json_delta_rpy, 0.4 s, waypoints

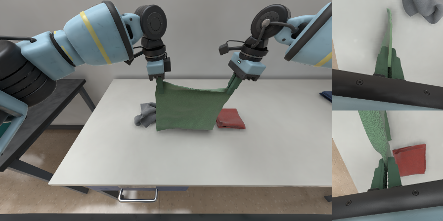R 553 -244 1060, -2 11 -99, 100 1 -2, 4. L 556 20 1060, -2 -11 -99, 100 0 -2, 3. Base. Head 0 46. Camera 192 0 1319, 70 0 -72, 0 -100 0

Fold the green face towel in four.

{"right": {"position": {"x": -23.2, "y": -0.6, "z": -26.4}, "rotation": {"roll": -0.5, "pitch": 1.0, "yaw": 0.0}, "grip": 0.03}, "left": {"position": {"x": -23.1, "y": -0.4, "z": -26.7}, "rotation": {"roll": 0.5, "pitch": 1.0, "yaw": 0.0}, "grip": 0.00}, "base": {"forward": 0.1, "left": -0.1, "turn_left": 0.0}, "head": {"pan": 0.0, "tilt": 0.1}}
